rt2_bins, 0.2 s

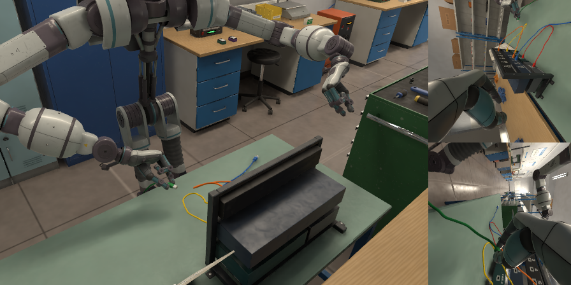R 388 -184 882, 75 25 -62, -25 96 10, 1, tips 22 42 153, 24 72 155, 9 56 79. L 668 402 1124, 76 -2 -64, -1 100 -5, 13, tips 21 -35 153, 23 -81 155, 8 -54 93. Base. Camera 1205 -675 1710, -63 54 -57, 63 78 4

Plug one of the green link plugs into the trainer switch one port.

0 127 132 128 128 128 119 255 127 128 128 128 128 128 128 128 128 128 128 128 128 128 128 228 128 128 128 128 128 128 128 128 128 128 128 128
